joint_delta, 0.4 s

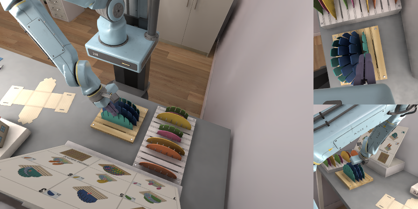R joints 20 54 50 118 -25 11 119, 500 237 882, 6 60 -80, 100 0 7, 1. Torso joints 531. Camera 779 448 1447, -56 -10 -82, -33 94 11

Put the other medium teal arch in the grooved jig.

R500500500499500501499503
